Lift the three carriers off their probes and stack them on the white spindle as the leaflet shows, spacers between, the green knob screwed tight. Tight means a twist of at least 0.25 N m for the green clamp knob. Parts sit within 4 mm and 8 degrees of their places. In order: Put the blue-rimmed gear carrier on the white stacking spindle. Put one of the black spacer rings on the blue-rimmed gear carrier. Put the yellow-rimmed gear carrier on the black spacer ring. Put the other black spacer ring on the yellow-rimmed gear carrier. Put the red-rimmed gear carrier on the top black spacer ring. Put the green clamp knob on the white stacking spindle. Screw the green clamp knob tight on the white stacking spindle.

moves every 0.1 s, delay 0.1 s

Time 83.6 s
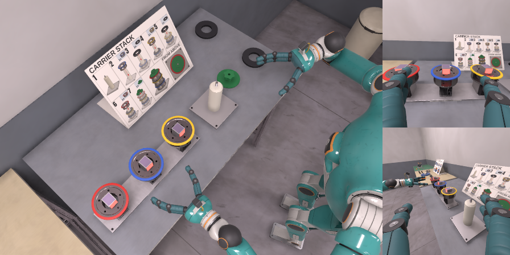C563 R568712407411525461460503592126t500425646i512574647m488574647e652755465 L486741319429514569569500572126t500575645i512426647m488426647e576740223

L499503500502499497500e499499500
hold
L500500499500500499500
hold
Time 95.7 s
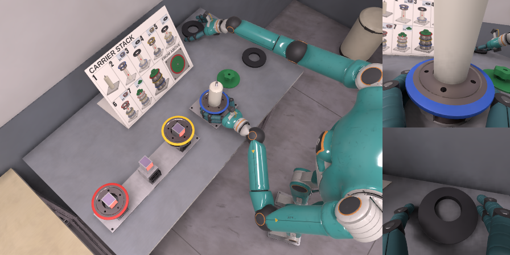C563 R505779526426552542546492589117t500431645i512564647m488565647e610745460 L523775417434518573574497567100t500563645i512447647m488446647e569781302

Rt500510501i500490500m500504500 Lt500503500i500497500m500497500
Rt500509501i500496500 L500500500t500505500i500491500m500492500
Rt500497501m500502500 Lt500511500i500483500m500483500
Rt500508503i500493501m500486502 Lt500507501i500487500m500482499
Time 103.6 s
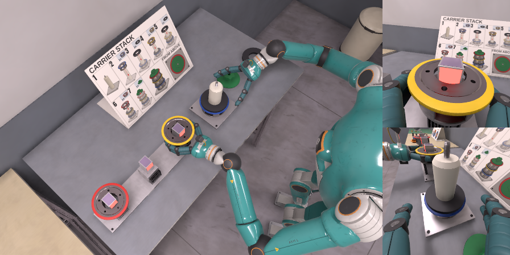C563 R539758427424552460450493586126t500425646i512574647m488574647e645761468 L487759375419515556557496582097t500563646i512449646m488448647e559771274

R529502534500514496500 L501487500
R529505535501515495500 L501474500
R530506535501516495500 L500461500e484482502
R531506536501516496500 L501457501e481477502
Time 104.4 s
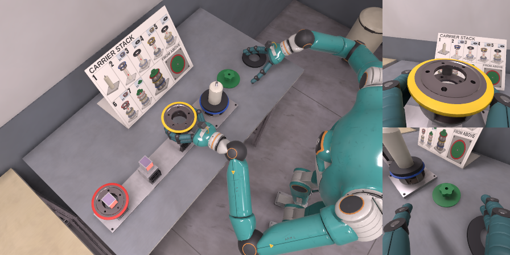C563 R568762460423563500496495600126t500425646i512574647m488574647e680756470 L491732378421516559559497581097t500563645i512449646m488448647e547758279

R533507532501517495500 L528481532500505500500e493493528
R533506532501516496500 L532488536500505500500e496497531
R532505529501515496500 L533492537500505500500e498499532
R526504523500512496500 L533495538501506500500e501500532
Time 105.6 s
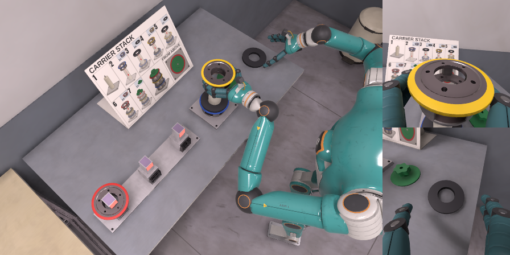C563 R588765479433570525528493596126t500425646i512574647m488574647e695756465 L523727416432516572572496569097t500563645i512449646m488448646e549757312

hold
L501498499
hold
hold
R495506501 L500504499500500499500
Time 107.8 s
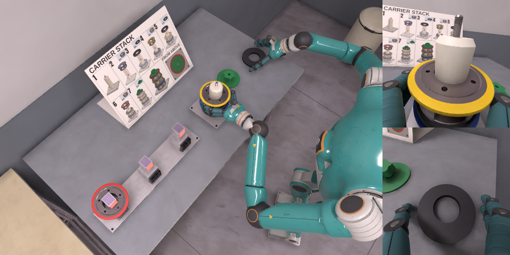C563 R575779484433570524528493596126t500425646i512574647m488574647e685761466 L523760416433516573573496568097t500563645i512449646m488448646e560773303

R501500500i500488500 Lt500501500i500499500m500499500
Rt500511500i500489500m500490499 Lt500502500i500498500m500498500
Rt500509500i500489500 Lt500502500i500496500m500497500
Rt500509500i500496500m500503500 Lt500503500i500496500m500496500
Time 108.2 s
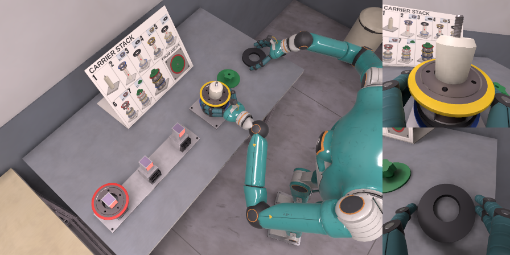C563 R575778483433570524527493596109t500435645i512560647m488561647e685761466 L523760416433516572573496568102t500566645i512447646m488446646e560773303

Rt500499500i500496499 Lt500508500i500485500m500487500
Rt500502502i500497500m500493501 L500499500t500507501i500481500m500482500
Rt500515503i500488501m500481502 Lt500504501
Rt500529502i500479501m500472501 Lt500502501i500492500m500492500
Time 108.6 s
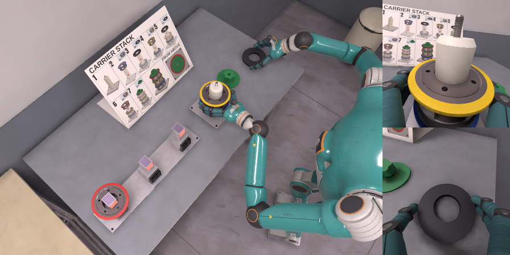C563 R575779484433570524528493596105t500437646i512554647m488564647e685761466 L523760416433517572573496568122t500573645i512434647m488434647e560773303

Rt500534501i500478500m500472501 Lt500502500
R500499501t500534499i500480498m500467499 L501500499t500501500
R500494501t500535497i500487497m500464499 L506498493
R499486500501499500500t500526498i500497499m500466500 L513496485
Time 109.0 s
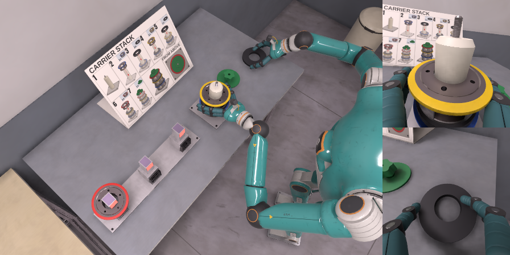C563 R576778484433570524528493596087t500444647i512530646m488565646e685760466 L524760416433517572573496568126t500576645i512426647m488426647e560774302

R497473496500497500500t500515499i500507500m500470501 L521495477t500499500e503506483
R496464493500495500500t500508499i500512501m500473502 L525494471e504506479
R492458489500494500500t500506500i500513501m500477502 L521494466500499500500e506507476
R488456484500493500500t500506501i500511501m500480503 L512494462499497500500e505505472
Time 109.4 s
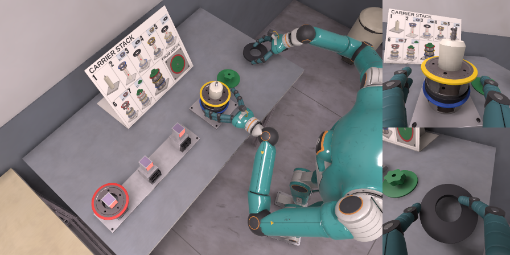C563 R574768482432570521523493597090t500442646i512533646m488564645e683756470 L532758407433517573573495568126t500575645i512426647m488426647e561776296

R484458478500492500500t500506501i500508500m500483502 L497496459500496500500e502501467
R481461474501492500500t500505501i500506500m500485502 L485497456500495501500e501497462
R478466471500492500500i500504500m500487502 L476498455500494501500e500494459
R477469469500492500500t500506501i500503500 L472497456500494500500e500490459
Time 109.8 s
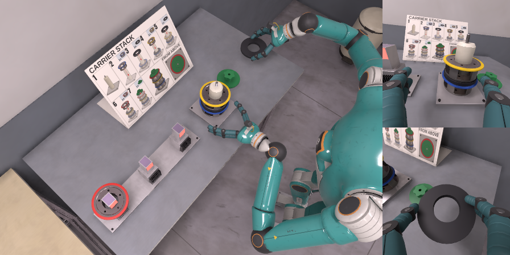C563 R566747471430570513511492599098t500438645i512545647m488561645e668742479 L530756386428517568568496573126t500575645i512426647m488426647e563776276

R475473467500492500500t500506501i500502500m500489501 L470498457500494500500e507495463
R474475465500492500500t500508501i500501500m500488501 L469498458500494500500e512498467
R473479464500492500500t500512501i500497500m500485501 L467499458500493500500e509493467
R472482462500491500500t500515501i500495500m500483501 L466497458500493501500e505486467
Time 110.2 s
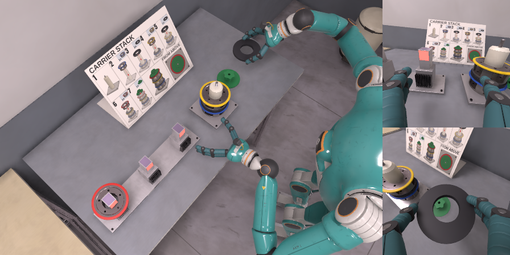C563 R556737458429570505500492600099t500438645i512547647m488561646e656735481 L518755369423517562562496578126t500575645i512426647m488426647e565774264

R471486461499492500500t500516502i500494500m500481502 L466498459500494500500
R470488461499492501500 L466498460500494500500e511494476
R470490461500492501500t500512501i500499500m500482502 L465498460500493500500
R470493460500492501500t500509501i500502500m500483502 L465498461500493500500
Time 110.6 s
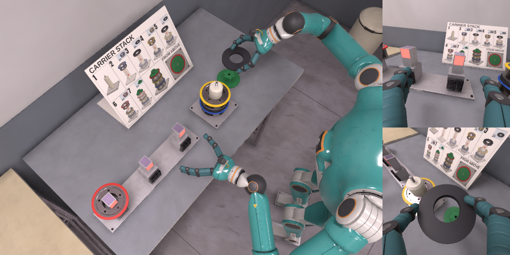C563 R541730438429570495486493599095t500440645i512541647m488562645e630731476 L501754348417517553553496585126t500575645i512426647m488426647e569768248

R470496461500492500500t500507501i500504500m500485502 L465498461500494501500e504485480
R472499462500492500500t500506501i500505500m500486502 L464498461500494501500e503484481
R477500469500494501500t500506501 L464498461500494500500e501485484
R484501478499496501500t500505501i500503500m500488502 L464498462500493500500e500486487
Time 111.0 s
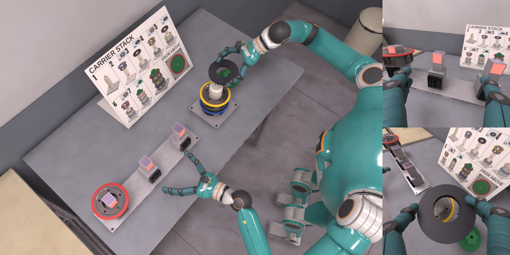C563 R530729423430571488476492597098t500439645i512544647m488562645e616731470 L487753333413516546546497589126t500575645i512426647m488426647e570763242

R492500489t500508501i500501500m500487501 L464498462500493500500e499489491
R498499496500499500500t500511501i500498500m500485501 L464497463500494501500e500497497
R500501500t500515501i500495500m500483501 L464498463500494500500e499498499
Rt500516502i500494500m500482502 L465497465500494500500e495493499
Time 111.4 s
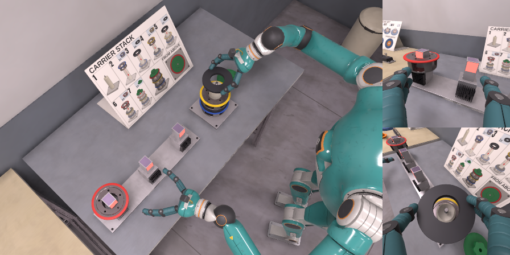C563 R525729416431570485472493596098t500438645i512546647m488561646e611731466 L468753314408516537537497593126t500575645i512426647m488426647e570758238

L471498471500495501500e494491499
Rt500512501i500499500m500482502 L479500479500496500500
Rt500509501i500502500m500483502 L489498489
Rt500507501i500504500m500484502 L497500497500499500500
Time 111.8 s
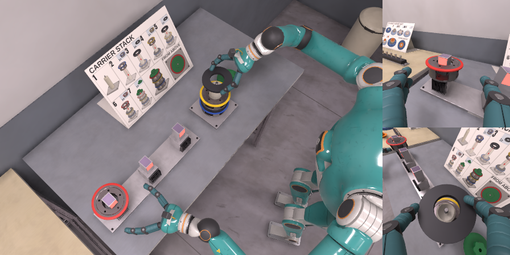C563 R525729417431570485472493596095t500440645i512541647m488562645e611731466 L457752303406516531531497595126t500575645i512426647m488426647e568755237

Rt500506501i500505500m500486502
Rt500506501
Rt500506501i500503500m500488501
Rt500508501i500501500m500486501
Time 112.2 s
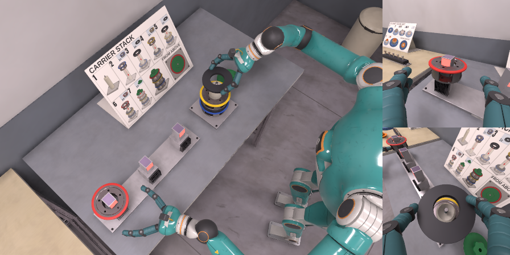C563 R525729417431570485472493596099t500438645i512546647m488561646e611731466 L456752302406516530530497595126t500575645i512426647m488426647e568755237

Rt500512501i500497500m500484501
Rt500514501i500495500m500483501
R500501500t500515502i500495500m500482502 L499500500
R500505500500500501500t500514501 L493503502
R500510500500500502500t500511501i500501500m500483502 L486507505
R500515500499500503500t500509501i500502500m500484502 L478510508
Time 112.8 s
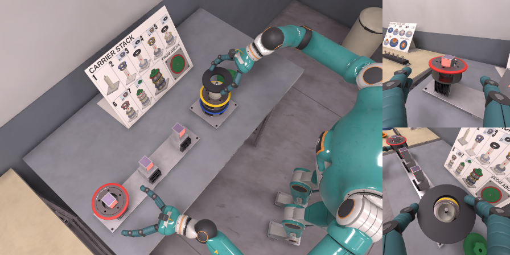C563 R525730417430570485472493596096t500439645i512542647m488562645e612732467 L455752302406516530530497595126t500575645i512426647m488426647e567755238

R500519500t500507501i500504500m500485502 L471511509
R500520500t500506501i500504500m500486502 L469510510
R500519500t500506501m500487502 L470507509
R500521500 L474505508e482493520
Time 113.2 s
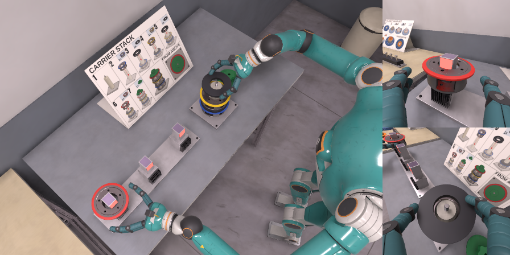C563 R525739417428568484472493596098t500438645i512545647m488561646e616739467 L442757307406516530530497595126t500575645i512426647m488426647e558756250

R500523500t500509501i500499500m500486501 L479504507e485493516
R500521500t500513501i500497500m500484501 L485502504e490496512
R500519499t500514501i500496500 L491502503e494498508
R500512499500500501500m500483502 L496500502e497498504
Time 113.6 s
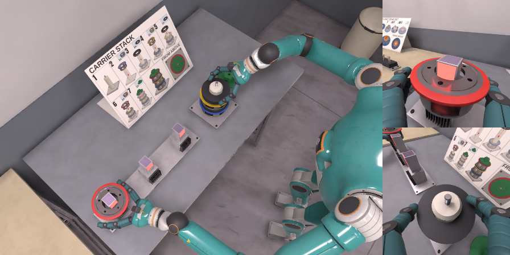C563 R525748417428568484472493596098t500438645i512545647m488561646e618743467 L434759309406516530530497595126t500575645i512426647m488426647e554755255

R500508500t500512502 L499501500
Rt500510501i500501500m500483502
Rt500508501i500502500m500484502
Rt500507501i500503500m500485502
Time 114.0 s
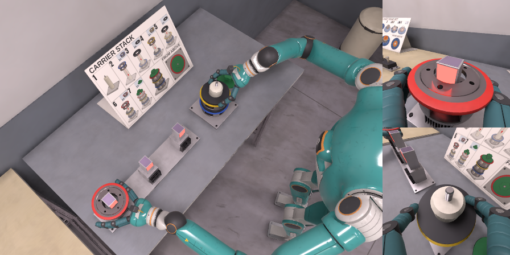C563 R525751417428567484472493596097t500439645i512543647m488562645e620745467 L433759310406516530530497595126t500575645i512426647m488426647e553754256

Rt500506501i500503500m500486502
Rt500505501i500502500m500490501 Lt500495500i500504500m500504500
R500501500t500502501i500499500m500497501 Lt500488500i500512500m500512500
R500500500t500499500i500499500m500501500 Lt500488500
Rt500498500i500501500m500502500 Lt500490499i500510499m500510499
Rt500497500i500503500m500503500 Lt500496500i500510499m500510499
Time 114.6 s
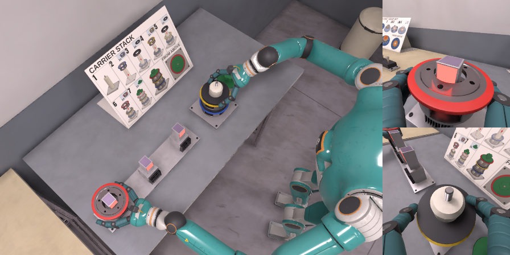C563 R525751417428567484472493596099t500437645i512545647m488563645e620745467 L433759310406516530530497595111t500565646i512436647m488436647e553754256

R500499500t500496500i500505500m500504500 Lt500506500i500511500m500511500
Rt500491500i500520500m500510501 Li500512500m500512500
Rt500489500i500526500m500509501 Li500512500m500501500
Lt500497500i500501500m500501500
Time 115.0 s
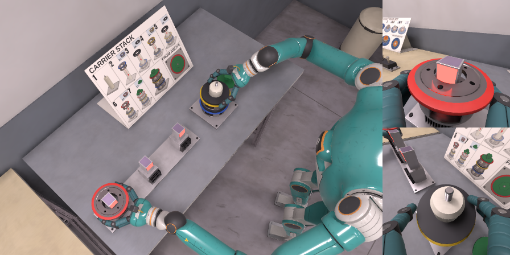C563 R525751417428568484472492596111t500432645i512551647m488569646e619745467 L433759309406516530530497595103t500568645i512448647m488447647e553754256

Rt500497501i500512499 Lt500482502i500507500m500509500
R502499500 Lt500470502i500517500m500519500
R507494501 Lt500464501i500528498m500527499
R514487503m500499500 Lm500528499
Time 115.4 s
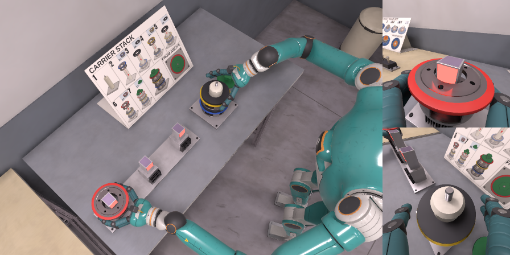C563 R525750417428568484472492596126t500424645i512574647m488575646e620745467 L433759310406516530530497595099t500564646i512448646m488447646e553754256

R521480505500499500500 Lt500464499i500532496m500531497
R525476505501498499500
R522473504503496498500
R516472503504492497500 L500499500
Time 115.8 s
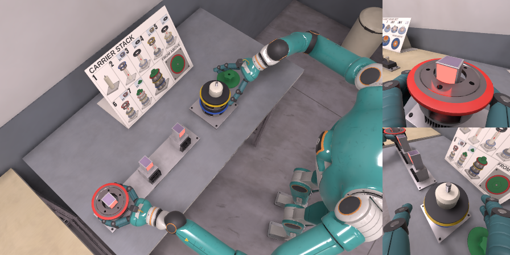C563 R534742418428568484471492595126t500425646i512574647m488574646e623741471 L433759310406516530530497595097t500563645i512449646m488447646e553754256

R509473502506489495500 L500494500
R505474502508487494500 L500486500
R503474503508485494500 L500472500
R503476507508485494500 L501459501
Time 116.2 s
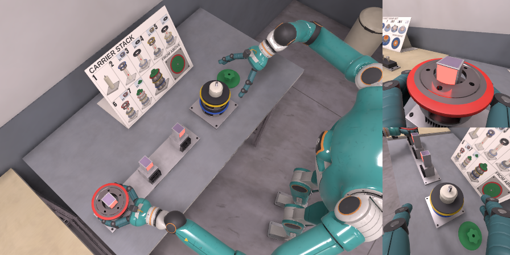C563 R539729419437575479453485587126t500425646i512574647m488574646e620728473 L432757309406517530530497595097t500563645i512449646m488447646e552751255

R503482513508485494500 L503453502
R503490518508485494500 L506454505501501500500e494474491
R502500521508485495500 L512459513501502500500e495478493
R501508521508485495500 L519467521500503500500e497487496
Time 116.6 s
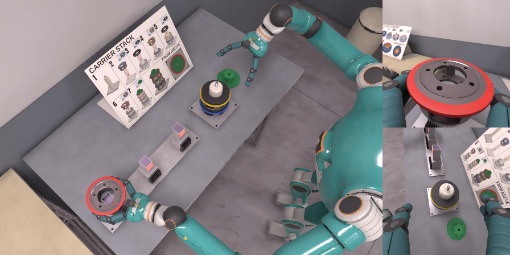C563 R540722424448582475435481574126t500425646i512574647m488574646e618721472 L433740311406516530530496595097t500563645i512449646m488447646e550744252

R500514521508486494500 L526477530500504500500e498496500
R500517520508486494500 L530482535500504500500e499502503
R501519518508485494500 L533489539500504500500e499506506
R501520517508485495500e501496501 L534491539500504500500e498507509
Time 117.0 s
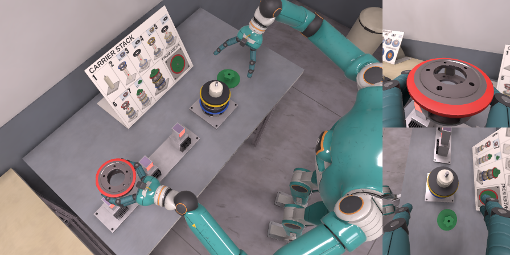C563 R540729434463589475417480552126t500425646i512574647m488574646e618721472 L446729325408516536536496593097t500563645i512449646m488447646e549742253

R501520516508486495500e503491502 L534493539500504500500e497507511
R501520515508486495500e500494500 L534494539500505500500e496507513
R501521514508485494500e496499498 L534496540500505500500e496508516
R501522514509485494500e496497498 L533496540500504500500e495508519
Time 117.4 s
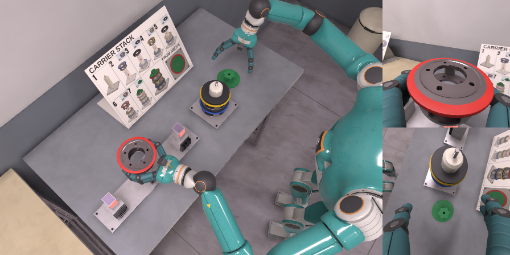C563 R541738441476595479406482529126t500425646i512574647m488574646e618718472 L461727342410516542542497591097t500563645i512449646m488447646e547746259

R501522514509485495500e498494499 L533496540500504500500e494507521
R502521514508486495500e497497499 L534496539500504500500e495507522
R502521513508486495500 L535497539500505500500e495507524
R502522512508485495500 L534497539500505500500e495507527
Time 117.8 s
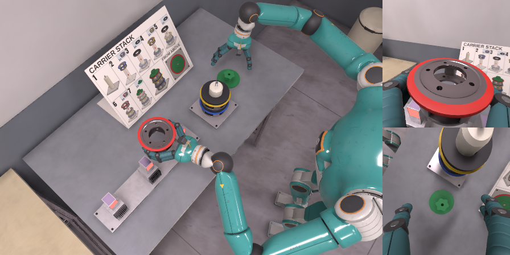C563 R541747447487598486401488508126t500425646i512574647m488574646e617717472 L474727358413516546546497589097t500563645i512449646m488447646e546749266

R502523512508485494500e496499498 L533498539500504500500e495507529
R502521512508487495500e497494498 L534498539500504500500e496505531
R502516509506489496500e497497498 L535498540500504500500e498504532
R501512506504492497500e497501498 L534498539500505500500e499504534
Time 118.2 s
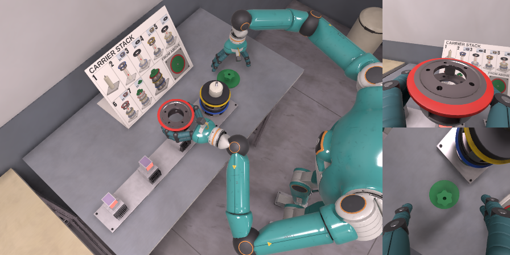C563 R542758454498600497402497483126t500425646i512574647m488574646e615717471 L490727378416516552552497585097t500563645i512449646m488447646e544752283

R501507503503496499500 L534498539500505499500e500504534
L534499539500504499500e501502536
R501499500500500500500 L534497539501504500500e502500536
L534500539500504500500e504501536
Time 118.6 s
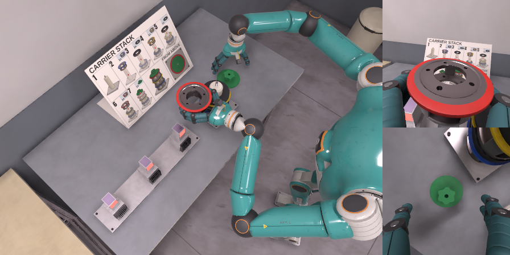C563 R542760455500600500403500477126t500425646i512574647m488574646e614717471 L504726393419516557557497582097t500563645i512449646m488447646e544753295

L533499538500504500500e506500536
L532498537500504500500e507498534
L527499530500504500500e507498527
L520499521500503499500e506499519
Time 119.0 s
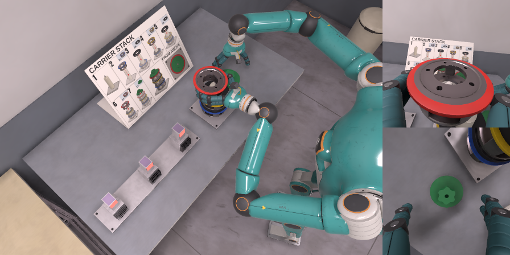C563 R543760455500600500403500477126t500425646i512574647m488574646e614717471 L518727410423515562562497579097t500563645i512449646m488447646e547754311

L510498510e503499510
Le500499503
hold
hold
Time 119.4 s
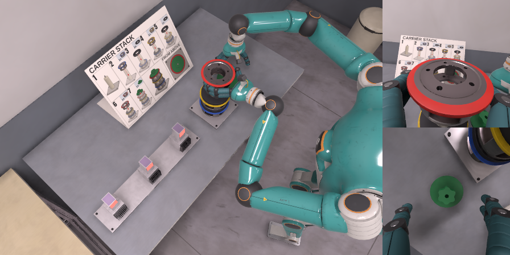C563 R543761455500600500403500477126t500425646i512574647m488574646e614717471 L523727416424516563564496577097t500563645i512449646m488447646e549753316

hold
L501498500
hold
hold
R500506499t500509500i500491500m500491500 L501503500
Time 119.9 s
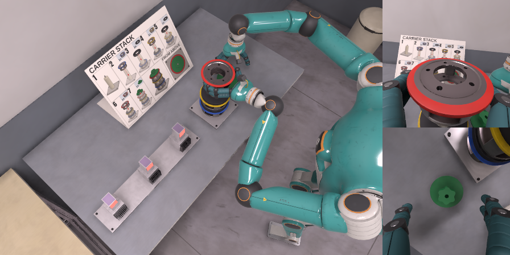C563 R543760455500600500403500477126t500425646i512574647m488574646e614717471 L523727416424516564564496577097t500563645i512449646m488447646e549753316

R500513499t500512500i500488500m500487500 L501508500
R501520499i500489499m500488500 L500515500499499499500
R501523499t500509499i500490499m500489500 L500517500e503507497
R500522499t500507500i500489500m500488500 L501517500e503507496
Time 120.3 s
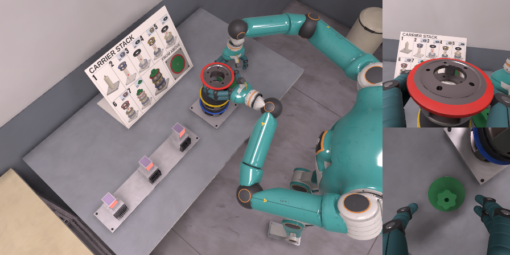C563 R543767454500600500403500477108t500436646i512562647m488561647e615720471 L523733416424517563563497578097t500563645i512449646m488447646e550756316

R500518500t500506500i500488500m500488500 L501517499e505509496
R500512500t500506500i500488500m500488500 L501518499e510515497
R501508499t500507500i500488500m500489500 L501518500500500499500e514519498
Rt500508499i500495500m500495500 L501516500e511516498
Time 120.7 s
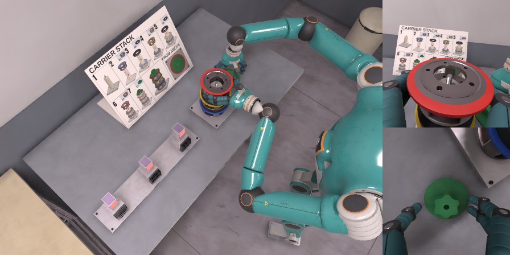C563 R543775454500600500403500477084t500445646i512546647m488545647e615724471 L523742416424518563563496578097t500563645i512449646m488447646e554763313

Rt500508500i500495500m500496500 L500512499e506510497
R500499500t500509500i500497500m500498500 L501509499e503505497
R500499500t500500501m500497500 L501504500e501502498
Rt500510499i500489499m500489499 L501503500e501501499
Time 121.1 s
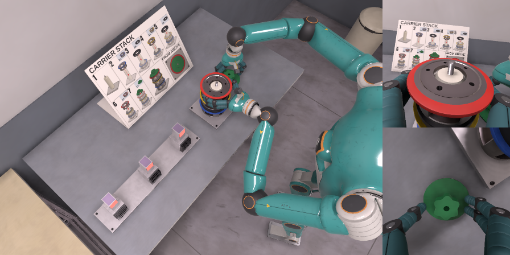C563 R543775454500600500403500477071t500454646i512542647m488542647e615724471 L523746416424517563563496578097t500563645i512449646m488447646e556766312

Rt500503500i500499500m500499500 Le500501500
hold
Rt500499500
hold
